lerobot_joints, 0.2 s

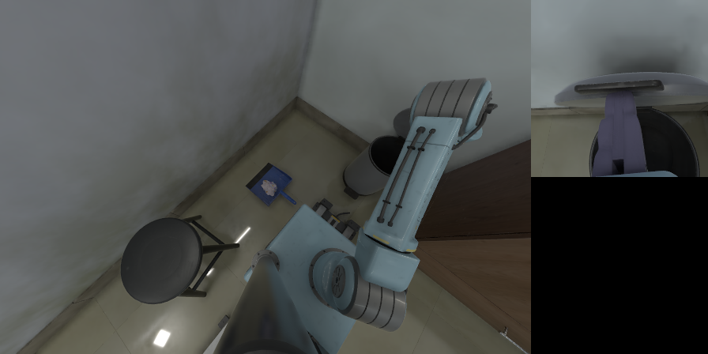R joints -24 61 -41 89 -27 -42 -107, 805 18 601, 86 11 -49, 12 -99 -1, 0. Torso joints 200. Camera -18 222 1161, 27 24 -93, 67 -74 0
{"j1.pos": -24.0, "j2.pos": 60.8, "j3.pos": -41.3, "j4.pos": 88.5, "j5.pos": -27.1, "j6.pos": -42.3, "j7.pos": -107.2, "grip.pos": 0, "t1.pos": 199.7}

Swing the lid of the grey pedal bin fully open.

{"j1.pos": -22.2, "j2.pos": 62.4, "j3.pos": -40.5, "j4.pos": 82.7, "j5.pos": -30.3, "j6.pos": -39.4, "j7.pos": -104.9, "grip.pos": 0, "t1.pos": 199.7}
